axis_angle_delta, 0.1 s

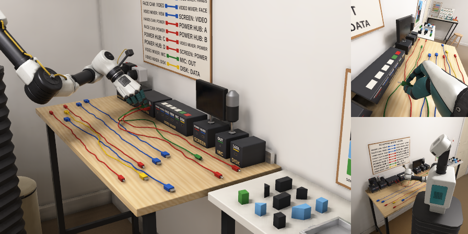R 364 -594 98, 41 -27 -87, -56 -83 0, 2, tips 16 34 124, 16 56 125, 7 45 62, -10 43 56, -22 41 51. Base. Camera -1143 -1429 600, 86 40 -31, 41 -91 -3

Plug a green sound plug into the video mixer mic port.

position: -2.6 -5.6 -1.3; rotation: 0.04 0.00 -1.00 2.0; gripper: 0.0; thumb: 0.1 1.3 -0.4; index: 0.2 -1.2 -0.5; middle: 0.0 0.0 0.0; ring: 0.0 -0.1 0.0; little: 0.0 0.0 0.0
base: 0.0 0.0 0.0
